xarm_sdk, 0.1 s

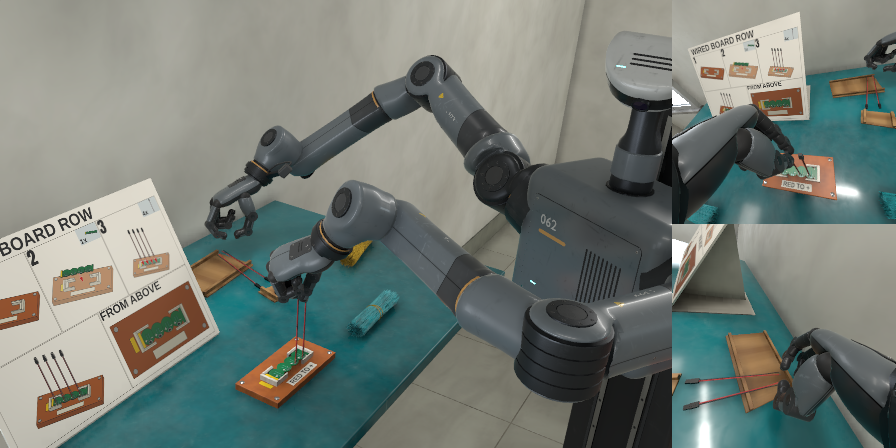R 440 -642 55, 10 23 -97, 97 -23 5, 5, tips 17 31 108, 25 62 109, 6 44 75, -13 41 67. L 479 -229 153, -22 -23 -95, -87 49 8, 0, tips 17 -39 123, 24 -53 125, 6 -45 63, -14 -43 56. Camera 935 705 764, -44 -79 -42, -89 46 5
right.set_servo_cartesian([440.1, -641.9, 54.7, 177.1, -14.4, 77.5])
right.set_gripper_position(47)
right.move_thumb(17.3, 30.9, 107.6)
right.move_index(25.3, 61.5, 108.9)
right.move_middle(5.6, 43.9, 74.9)
right.move_ring(-13.1, 40.5, 66.6)
left.set_servo_cartesian([478.9, -229.1, 153.0, 175.1, -17.8, -118.2])
left.set_gripper_position(0)
left.move_thumb(16.8, -38.5, 123.3)
left.move_index(24.0, -52.7, 125.1)
left.move_middle(5.6, -45.3, 63.2)
left.move_ring(-13.6, -43.0, 56.2)

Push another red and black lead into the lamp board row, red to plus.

right.set_servo_cartesian([440.3, -642.1, 54.6, 177.1, -14.4, 77.4])
right.move_thumb(17.3, 31.0, 107.7)
right.move_index(25.2, 61.7, 109.0)
right.move_middle(5.6, 43.9, 75.2)
right.move_ring(-13.2, 40.7, 66.5)
left.set_servo_cartesian([479.0, -229.3, 155.3, 175.0, -17.7, -118.2])
left.move_thumb(19.9, -47.9, 120.3)
left.move_index(23.0, -43.8, 121.1)
left.move_middle(5.6, -45.4, 63.2)
left.move_ring(-13.5, -43.0, 56.2)
